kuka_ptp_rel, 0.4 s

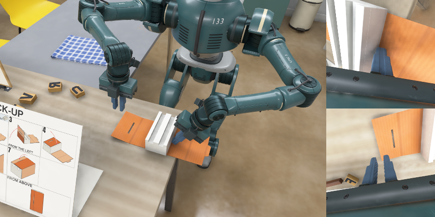R joints 106 28 -99 80 -79 93 -133, 529 -152 915, 2 -6 -100, -5 100 -6, 14. L joints 84 37 -89 94 -84 59 -122, 513 55 816, 12 -49 -86, -4 86 -50, 0. Torso joints 260. Base. Camera 1084 205 1562, -66 -24 -71, -37 93 4

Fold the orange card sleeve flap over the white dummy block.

R: PTP_REL {A1 -1.71, A2 2.14, A3 -0.79, A4 1.27, A5 -1.55, A6 -1.78, A7 -0.92}
L: PTP_REL {A1 0.02, A2 -0.07, A3 -0.01, A4 -0.04, A5 -0.01, A6 0.02, A7 0.03}
